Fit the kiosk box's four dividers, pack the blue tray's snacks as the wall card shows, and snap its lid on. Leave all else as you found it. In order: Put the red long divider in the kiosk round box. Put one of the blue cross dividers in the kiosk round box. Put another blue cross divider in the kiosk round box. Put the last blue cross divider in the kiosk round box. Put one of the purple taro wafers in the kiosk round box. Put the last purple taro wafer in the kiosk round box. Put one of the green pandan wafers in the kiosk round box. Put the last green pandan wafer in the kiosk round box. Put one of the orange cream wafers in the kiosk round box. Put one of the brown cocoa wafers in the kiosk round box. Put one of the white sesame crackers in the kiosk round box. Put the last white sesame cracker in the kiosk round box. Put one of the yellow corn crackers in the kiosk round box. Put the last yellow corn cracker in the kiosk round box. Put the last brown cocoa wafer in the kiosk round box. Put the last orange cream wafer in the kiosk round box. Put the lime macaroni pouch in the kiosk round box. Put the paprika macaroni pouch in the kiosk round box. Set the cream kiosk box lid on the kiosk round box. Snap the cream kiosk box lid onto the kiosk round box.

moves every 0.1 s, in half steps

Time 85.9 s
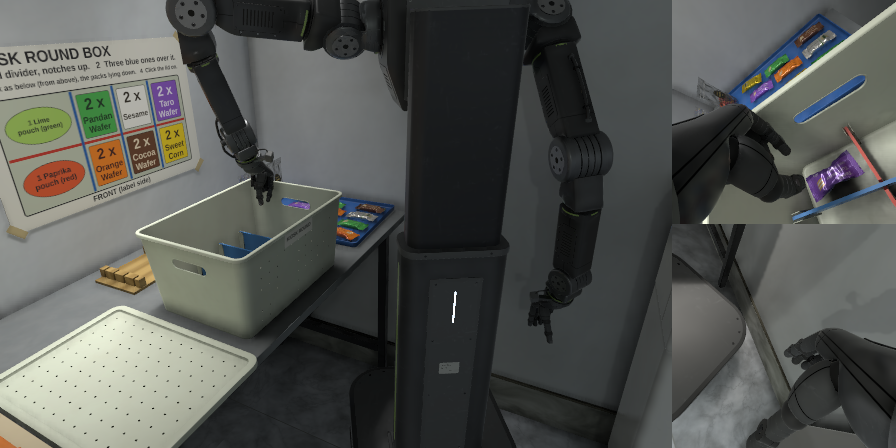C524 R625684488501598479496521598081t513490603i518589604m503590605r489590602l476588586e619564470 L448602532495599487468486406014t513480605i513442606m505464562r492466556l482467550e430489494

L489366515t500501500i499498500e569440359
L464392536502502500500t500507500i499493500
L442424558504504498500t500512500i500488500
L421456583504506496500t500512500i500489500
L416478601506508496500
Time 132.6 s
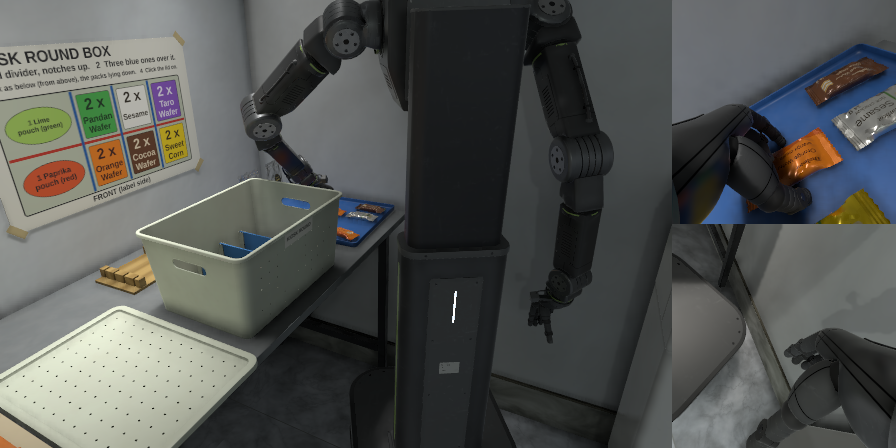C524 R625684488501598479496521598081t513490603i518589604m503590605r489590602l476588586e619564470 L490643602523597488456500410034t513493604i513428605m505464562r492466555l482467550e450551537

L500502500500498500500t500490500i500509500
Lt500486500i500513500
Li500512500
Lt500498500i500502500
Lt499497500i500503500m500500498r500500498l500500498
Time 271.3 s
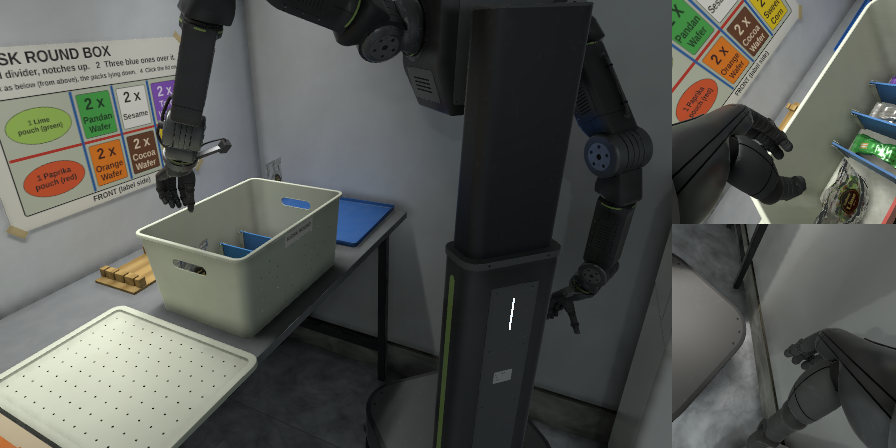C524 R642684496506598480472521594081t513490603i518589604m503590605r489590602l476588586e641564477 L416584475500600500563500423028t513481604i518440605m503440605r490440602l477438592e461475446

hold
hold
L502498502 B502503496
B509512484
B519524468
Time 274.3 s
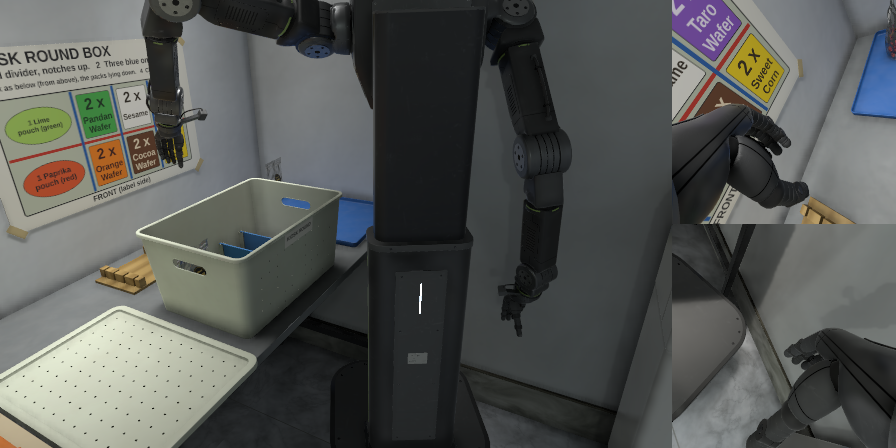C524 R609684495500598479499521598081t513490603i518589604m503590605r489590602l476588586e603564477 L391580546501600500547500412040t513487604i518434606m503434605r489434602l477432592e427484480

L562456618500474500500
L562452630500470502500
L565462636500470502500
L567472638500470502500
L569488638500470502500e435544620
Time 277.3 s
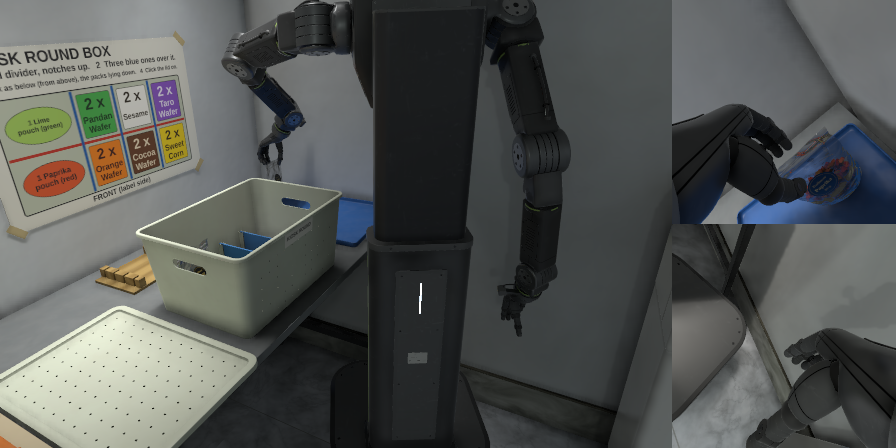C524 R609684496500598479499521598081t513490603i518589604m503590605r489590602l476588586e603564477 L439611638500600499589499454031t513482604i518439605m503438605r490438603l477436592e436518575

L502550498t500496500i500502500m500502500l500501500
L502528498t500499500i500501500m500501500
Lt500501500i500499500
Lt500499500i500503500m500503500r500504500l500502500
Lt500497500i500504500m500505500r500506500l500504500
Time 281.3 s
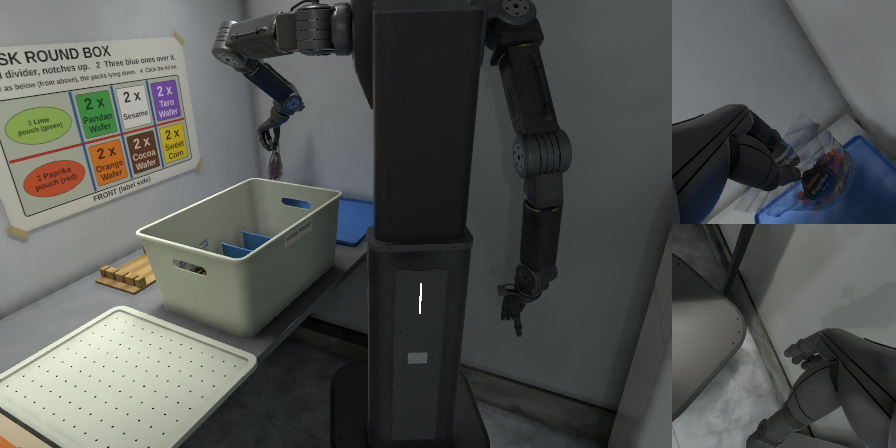C524 R609684495500598479499521598081t513490603i518589604m503590605r489590602l476588586e603564477 L439595638500600500588500453000t512471605i518459605m503459606r489462602l477460592e430509571

hold
L502492500
hold
hold
hold
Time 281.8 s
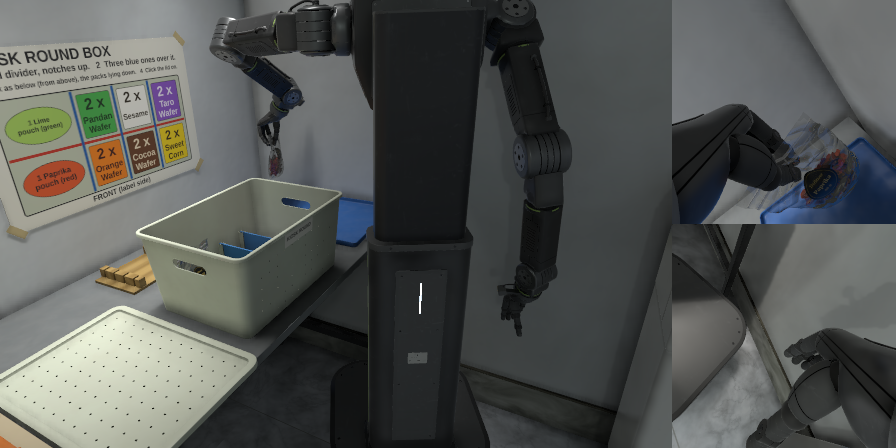C524 R609684496500598479499521598081t513490603i518589604m503590605r489590602l476588586e603564477 L439592638500600500589500453000t512470605i518459605m503460606r489462602l477460592e430507570

hold
hold
hold
hold
hold
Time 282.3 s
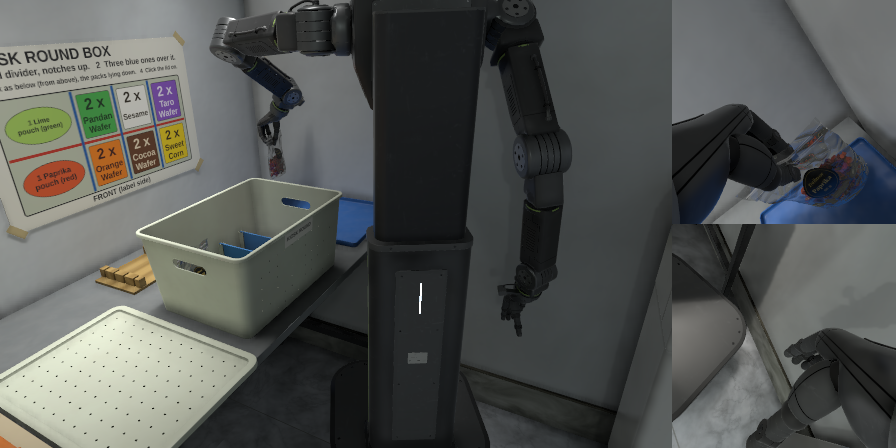C524 R609684496500598479499521598081t513490603i518589604m503590605r489590602l476588586e603564477 L439592638500600500589500453000t511470605i518459605m503459606r489462602l477460592e430507570

hold
hold
hold
hold
hold
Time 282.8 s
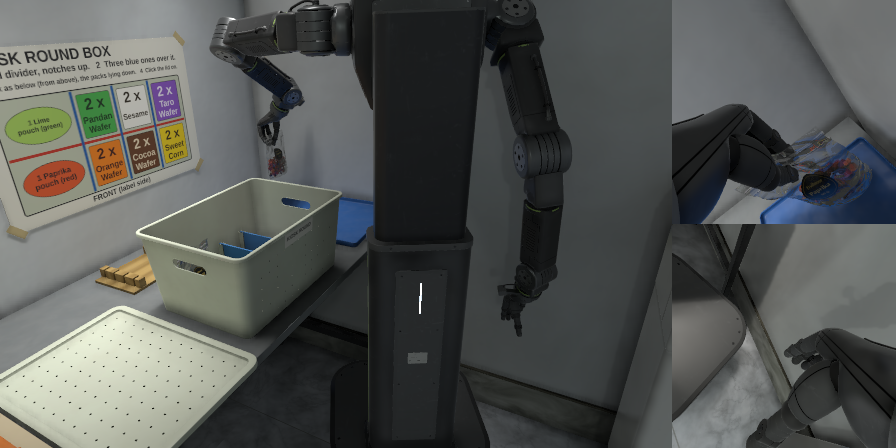C524 R609684496500598479499521598081t513490603i518589604m503590605r489590602l476588586e603564477 L439592638500600500588500453000t509470605i518460605m503458607r489462602l477460592e430507570

hold
hold
hold
hold
hold
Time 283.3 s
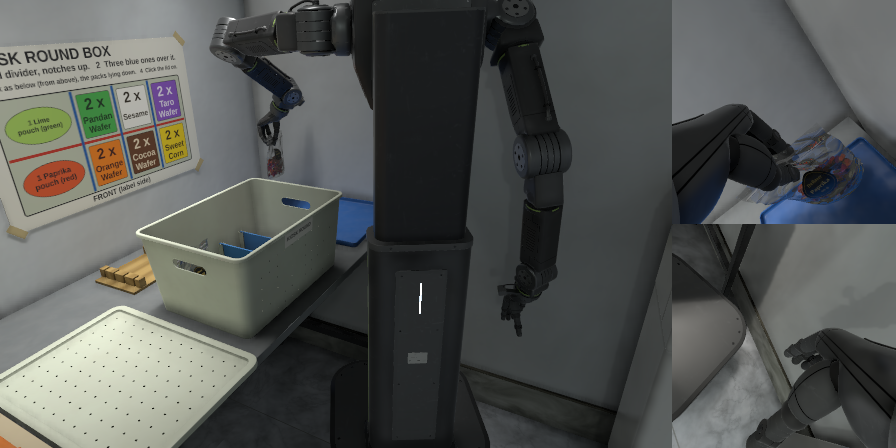C524 R609684496500598479499521598081t513490603i518589604m503590605r489590602l476588586e603564477 L439592638500600500588500453000t511470605i518459605m503459606r489462603l477460592e430507570

hold
hold
hold
hold
hold
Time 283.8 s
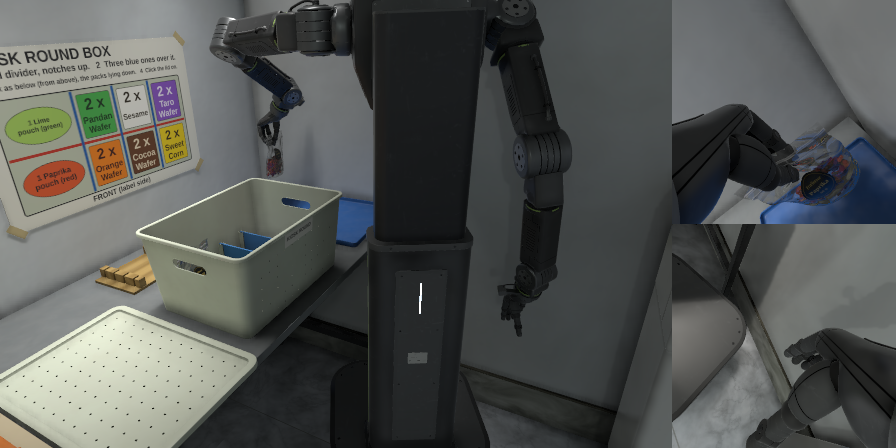C524 R609684496500598479499521598081t513490603i518589604m503590605r489590602l476588586e603564477 L439592638500600500588500453000t510470605i518459605m503459607r489462603l477460592e430507570

hold
hold
hold
hold
hold
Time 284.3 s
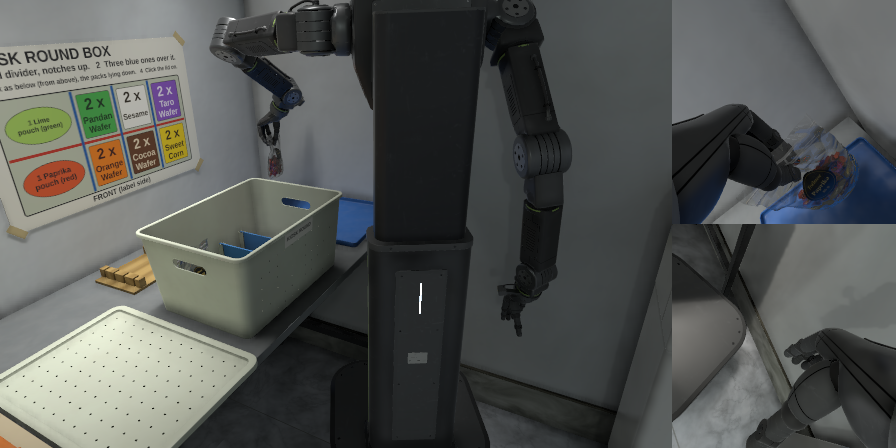C524 R609684496500598479499521598081t513490603i518589604m503590605r489590602l476588586e603564477 L439592638500600500589500453000t512471605i518459605m503460606r489462602l477460592e430507570

hold
hold
hold
hold
hold
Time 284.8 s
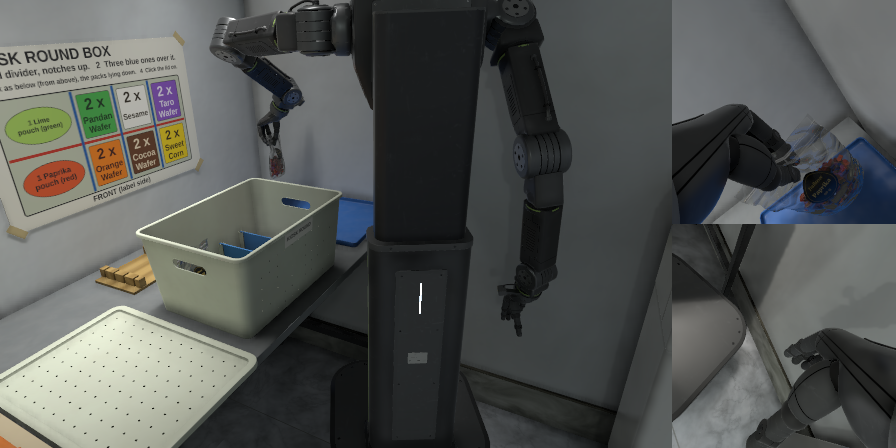C524 R609684496500598479499521598081t513490603i518589604m503590605r489590602l476588586e603564477 L439592638500600500588500453000t511471605i518459605m503460606r489462602l477460592e430507570

hold
hold
hold
hold
hold
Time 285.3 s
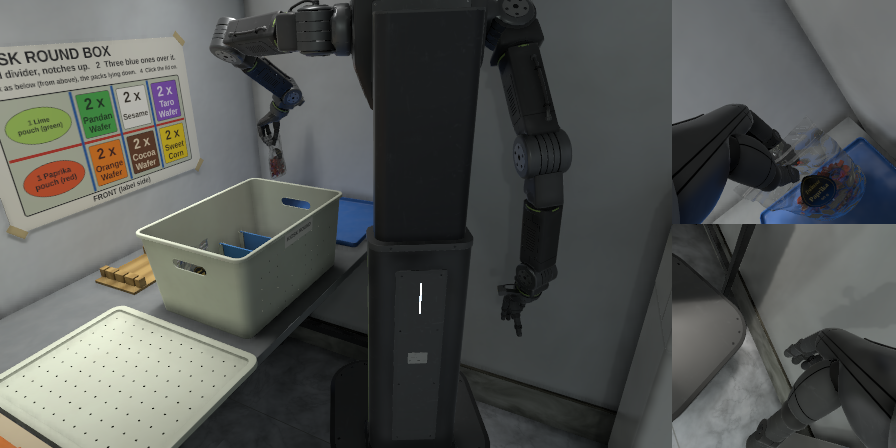C524 R609684496500598479499521598081t513490603i518589604m503590605r489590602l476588586e603564477 L439592638500600500588500453000t510471605i518459605m503459607r489462602l477460592e430507570

hold
hold
hold
hold
hold
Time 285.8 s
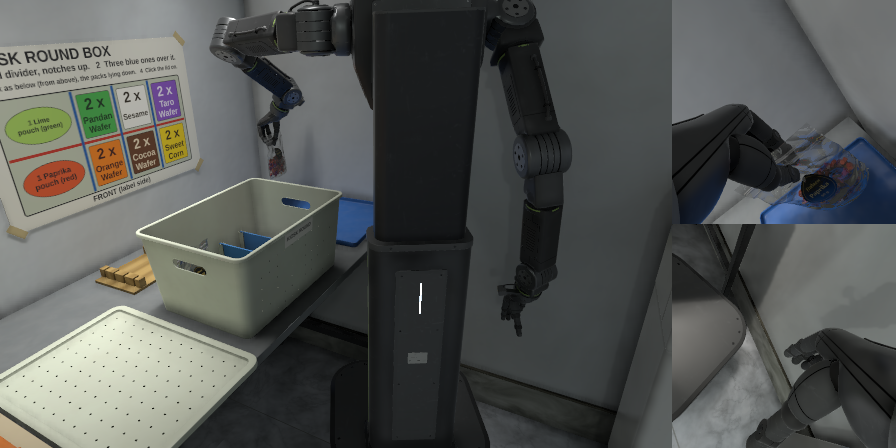C524 R609684496500598479499521598081t513490603i518589604m503590605r489590602l476588586e603564477 L439592638500600500588500453000t510470605i518459605m503459607r489462602l477460592e430507570

hold
hold
hold
hold
L500452498
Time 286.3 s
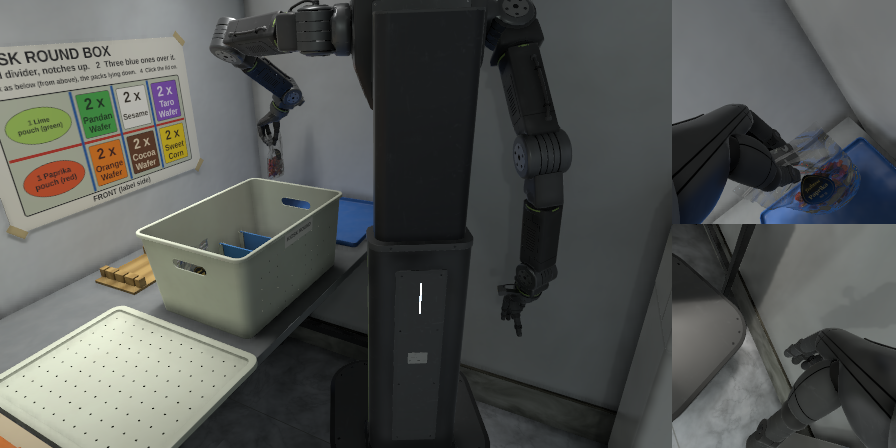C524 R609684496500598479499521598081t513490603i518589604m503590605r489590602l476588586e603564477 L439592638500600500589500453000t511471605i518459605m503459606r489462602l477460592e430507570

L500406500
L500364500
L502350498e478438467
L502346496e484426471
L502352498e490422475
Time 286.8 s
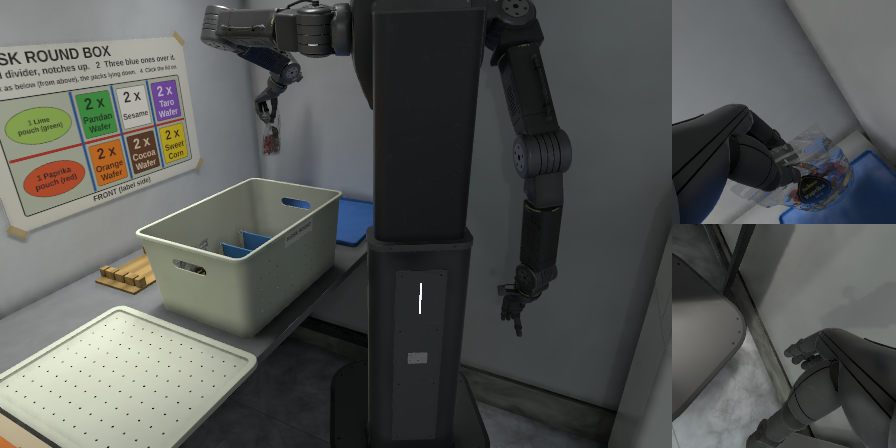C524 R609684495500598479499521598081t513490603i518589604m503590605r489590602l476588586e603564477 L439569638500600500588500453000t511471606i518459605m503459606r489462602l477460592e425498565

L502392498
L502436498
hold
hold
hold
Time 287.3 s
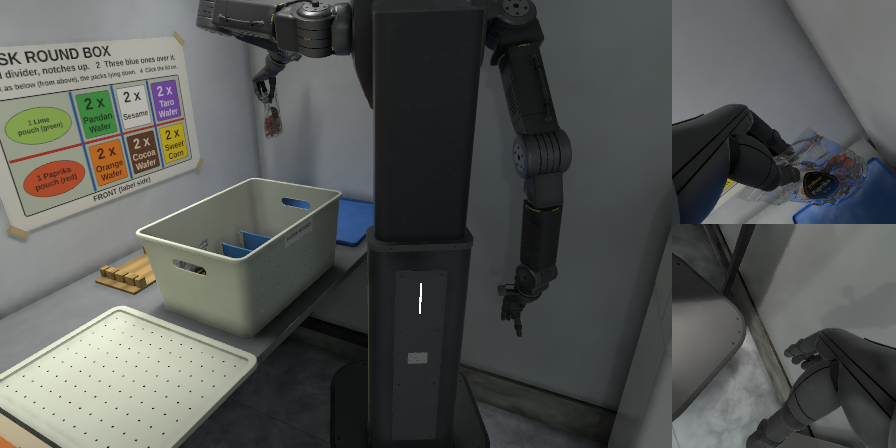C524 R609684495500598479499521598081t513490603i518589604m503590605r489590602l476588586e603564477 L439556638500600500588500453000t511471605i518459605m503459606r489462602l477460592e425491563

hold
hold
hold
B498500504
B494500514
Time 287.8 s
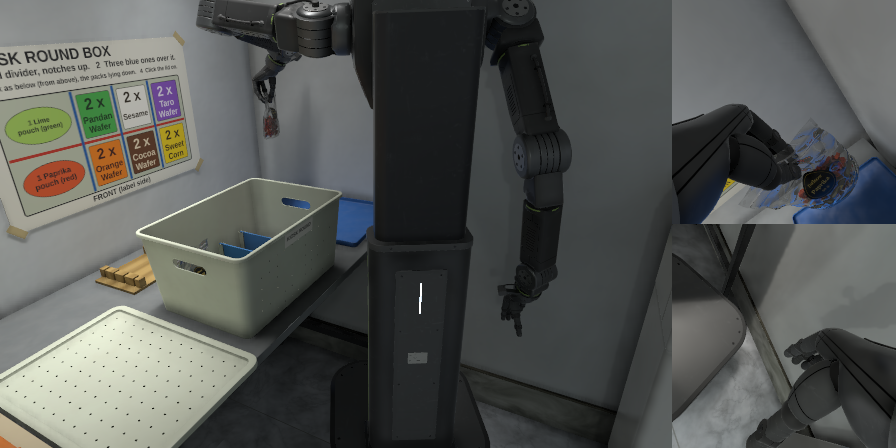C524 R609684496500598479499521598081t513490603i518589604m503590605r489590602l476588586e603564477 L439556638500600500589500454000t514469605i518459605m503458607r489462602l477460592e425491562

B489500526
B483500537
B478500548
B474500558
B470499566
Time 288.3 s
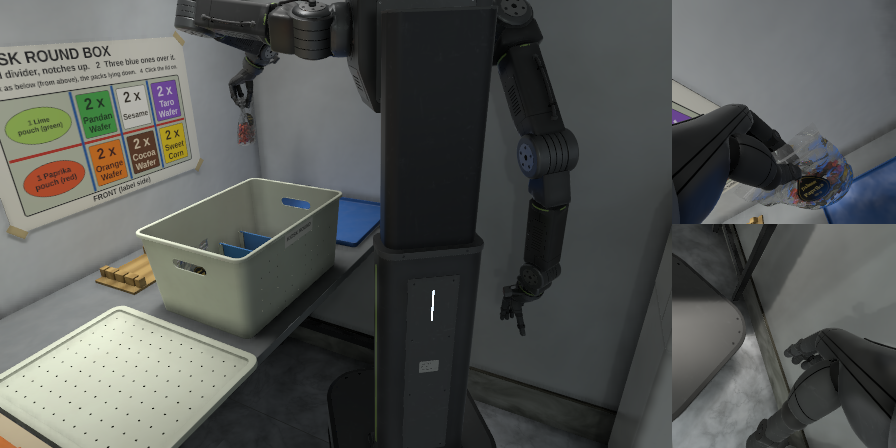C524 R610684496503598479485521597081t513490603i518589604m503590605r489590602l476588586e607564477 L421556612500600500594500467000t513470605i518460605m503459606r489462602l477460592e418491536

B467499573
B465499578
B464499582
B463498583
B463498583
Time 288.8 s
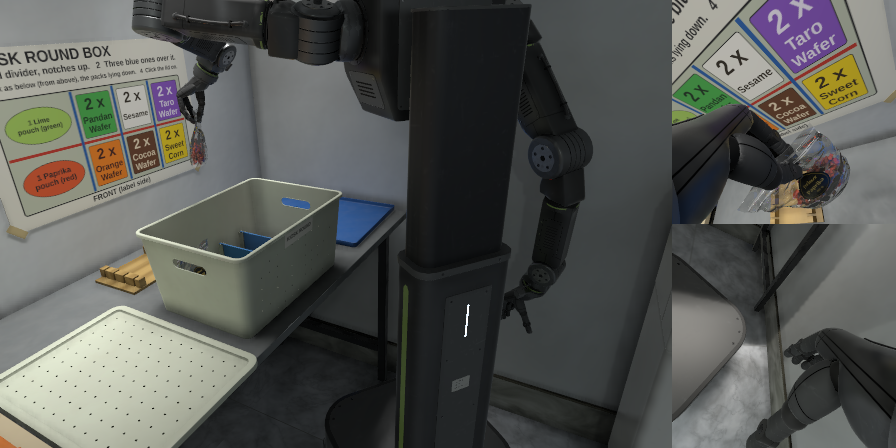C524 R612684498509598481459521589081t513490603i518589604m503590605r489590602l476588586e614564478 L398556557500600500600500494000t514470605i518460605m503459606r489462602l477460592e416491483

B463498580
B465499577
B468499571
B472499564
B476499555
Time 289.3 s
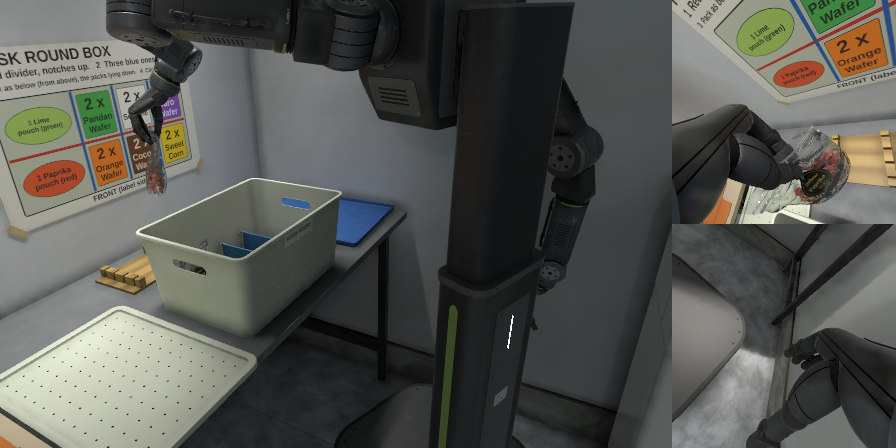C524 R613684499513598484437521575081t513490603i518589604m503590605r489590602l476588586e620564481 L392556500500600500598500520000t514470605i518459605m503459606r489462602l477460592e428491434

B480500545
B485500533
B490500522
hold
hold
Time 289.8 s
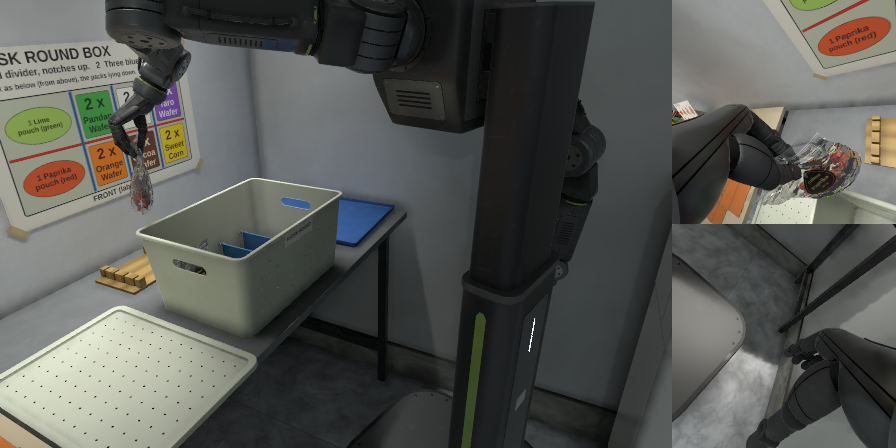C524 R614684500515598486429521567081t513490603i518589604m503590605r489590602l476588586e623564483 L394556477500600500595500531000t513469605i518460605m503460606r489462602l477460592e437491415

hold
hold
hold
hold
hold
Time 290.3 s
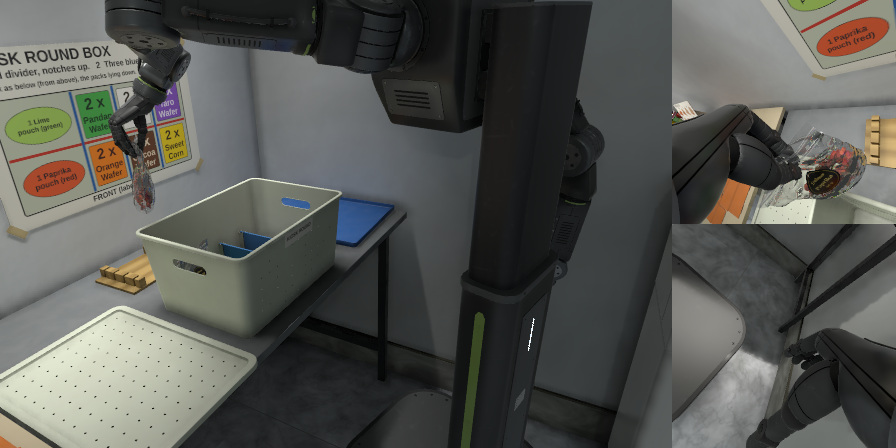C524 R614684500515598485429521568081t513490603i518589604m503590605r489590602l476588586e623564483 L393556478500600500595500531000t514470605i518460605m503460606r489462602l477460592e437491415

hold
hold
hold
hold
hold
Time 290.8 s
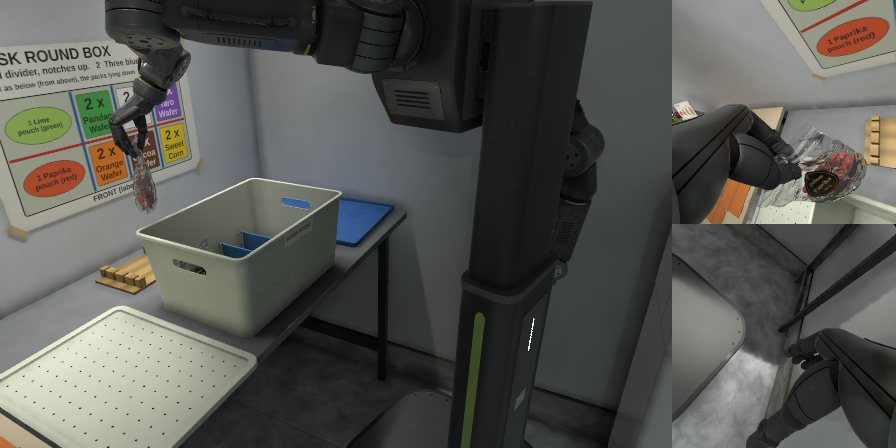C524 R614684500515598485429521568081t513490603i518589604m503590605r489590602l476588586e623564483 L393556478500600500595500531000t513469605i518460605m503460606r489462602l477460592e437491415

hold
L504498500500502500500
L514498497500516500500
L524496493500530500500
L533496488500544500500
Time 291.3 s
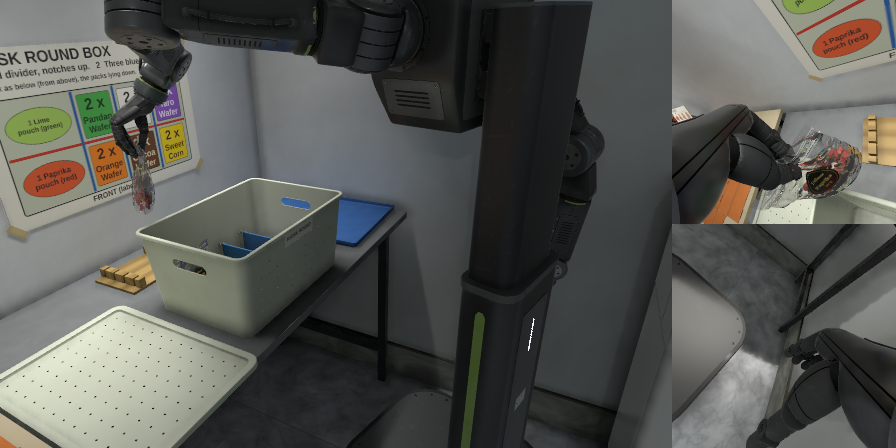C524 R614684500515598485429521568081t513490603i518589604m503590605r489590602l476588586e623564483 L394556478500600500597500525000t513470605i518460605m503460606r489462602l477460592e437492413

L537496486500548500500
L539498486500550500500
L539498486500550500500
L539498488500552500500
L539498488502552500500
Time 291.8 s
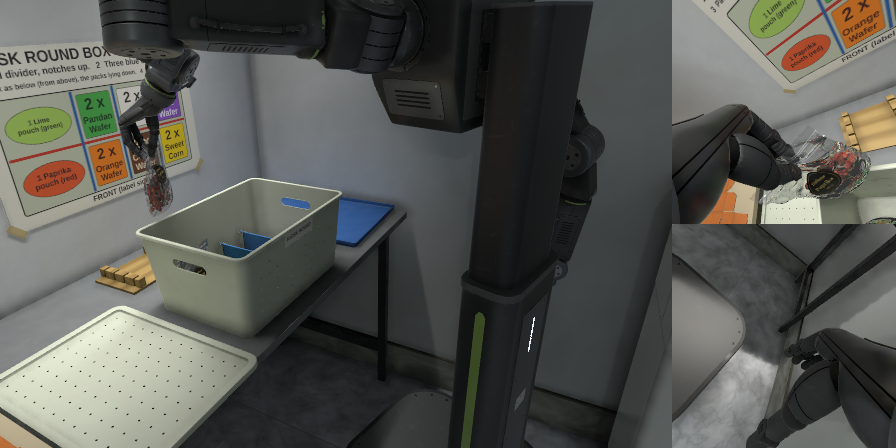C524 R614684500515598485429521568081t513490603i518589604m503590605r489590602l476588586e623564483 L401556475500600499600500491000t513470605i518460605m503460606r489462602l477460592e441495401

L539498488502552500500
L539498488502552500500
L537498488500550500500
L537498488500550500500
L537498488500550500500
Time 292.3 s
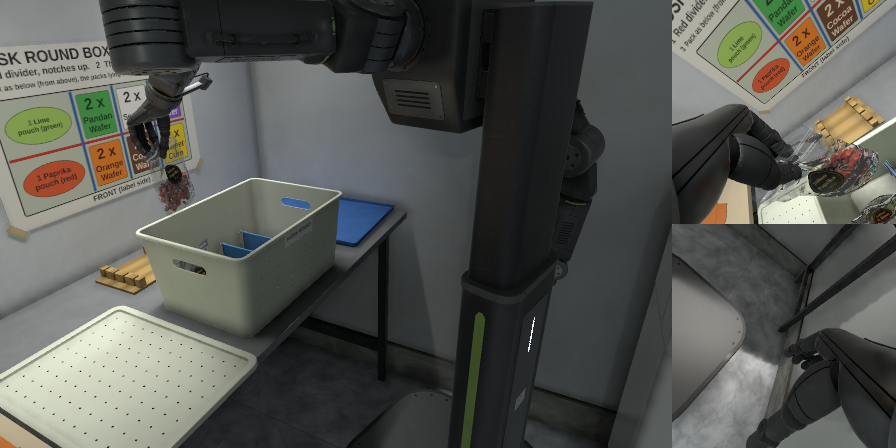C524 R614684500515598486429521568081t513490603i518589604m503590605r489590602l476588586e623564483 L409555472500600500590500457000t513470605i518460605m503460606r489462602l477460592e447499389

L539500488500552500500
L539500486500552500500
L539498486500552500500
L537498488500550498500
L537498488500550498500
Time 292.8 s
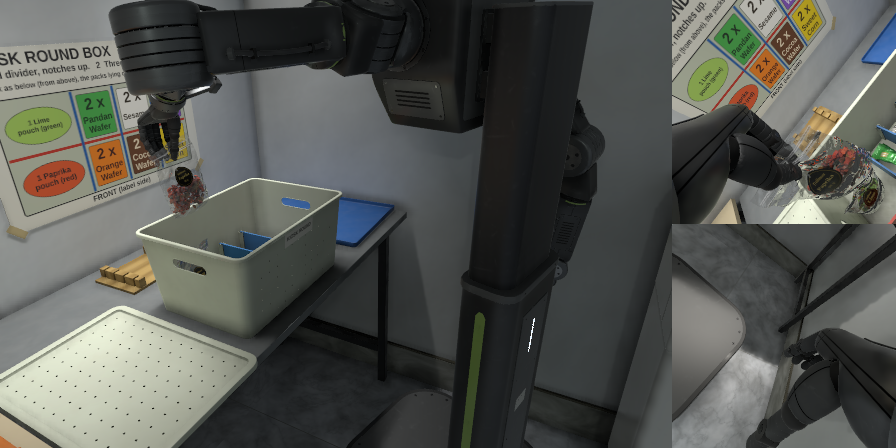C524 R614684500515598486429521568081t513490603i518589604m503590605r489590602l476588586e623564483 L416555469499600500570500429000t513470605i518460605m503460606r489462602l477460592e454504381

L539500488500550498500
L539498488502552500500
L539498488502552500500
L537498488500552500500
L537498488500550500500
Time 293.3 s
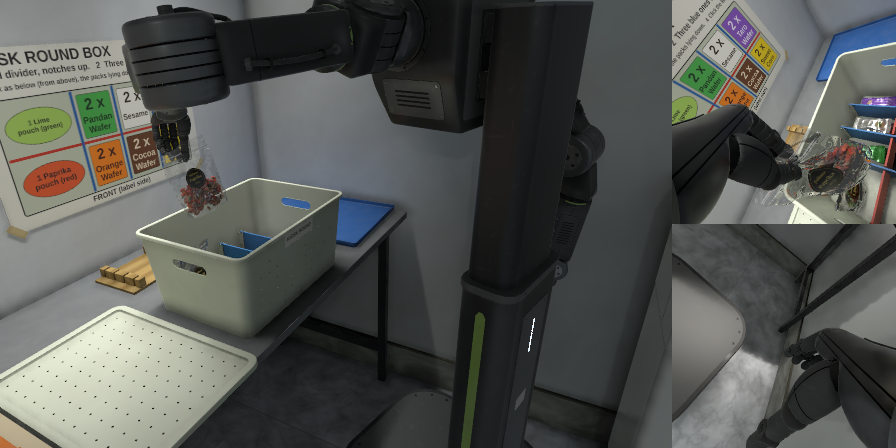C524 R614684500515598486429521568081t513490603i518589604m503590605r489590602l476588586e623564483 L423555466500600500541500409000t513470605i518460605m503460606r489462602l477460592e459506376

L537500488500550500500
L537500488500550500500
L537500488500552500500
L537498488500552498500e508510496
L537498490500552498500
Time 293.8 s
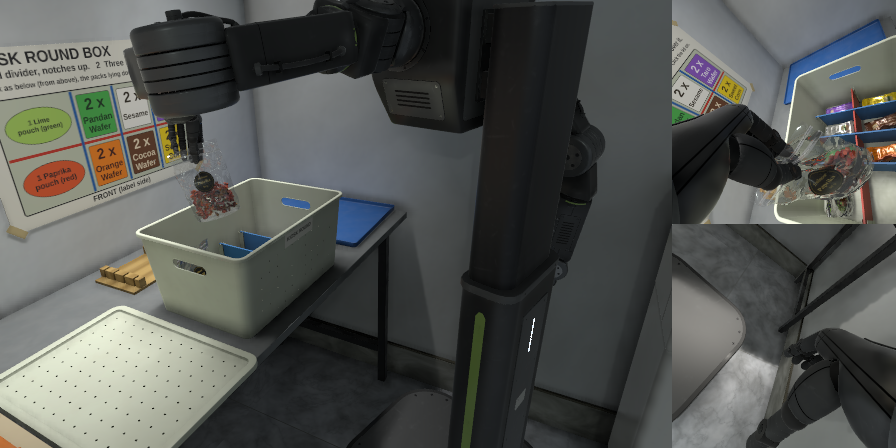C524 R614684500515598486429521568081t513490603i518589604m503590605r489590602l476588586e623564483 L430556463499600500508500400000t513470605i518460605m503459606r489462602l477460592e462508374

L537498490500552498500
L537500488500552500500
L537498488500552500500
L537498488500550500500
L537498488500550500500
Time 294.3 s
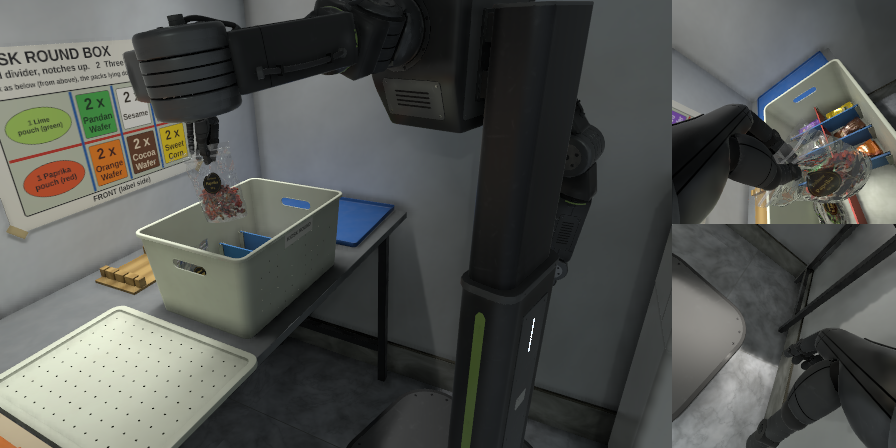C524 R614684500515598486429521568081t513490603i518589604m503590605r489590602l476588586e623564483 L437555461499600500473500404000t513470605i518460605m503460606r489462602l477460592e462508373

L537500488500550498500
L539500488498552498500
L537500490498550498500
L528498492498536500500
L516498497500520500500
